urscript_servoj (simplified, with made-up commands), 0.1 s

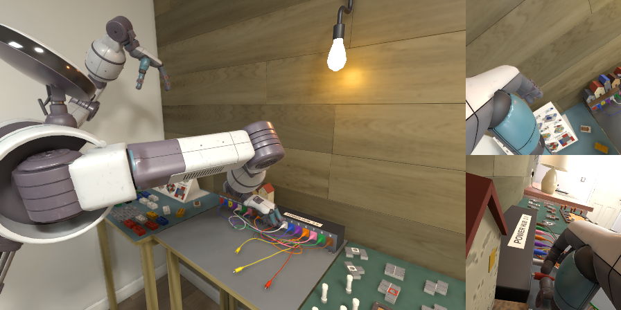R joints 122 23 -129 87 -111 102 -7, 789 -255 31, 27 -31 -91, -21 -94 26, 0, tips 22 43 133, 28 68 135, 9 56 78. L joints 140 54 -55 111 92 -115 55, 543 251 647, 0 0 -100, -100 0 0, 119, tips 21 14 152, 30 -130 154, 6 -130 154. Torso joints 462. Base. Camera -18 -770 570, 71 67 -22, 69 -73 -2
right: servoj([2.1234, 0.3931, -2.2432, 1.5229, -1.9349, 1.7820, -0.1240])
right: rq_move(255)
right: set_thumb([0.022, 0.043, 0.133])
right: set_index([0.028, 0.068, 0.135])
right: set_middle([0.009, 0.056, 0.078])
left: servoj([2.4356, 0.9357, -0.9665, 1.9316, 1.5987, -2.0137, 0.9634])
left: rq_move(0)
left: set_thumb([0.021, 0.014, 0.152])
left: set_index([0.030, -0.130, 0.154])
left: set_middle([0.006, -0.130, 0.154])
set_torso([0.462])
set_base([0.000, 0.000, 0.0000])

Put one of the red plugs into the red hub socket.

right: servoj([2.1214, 0.3891, -2.2424, 1.5101, -1.9360, 1.7788, -0.1323])
right: set_thumb([0.023, 0.049, 0.131])
right: set_index([0.029, 0.061, 0.131])
right: set_middle([0.009, 0.055, 0.078])
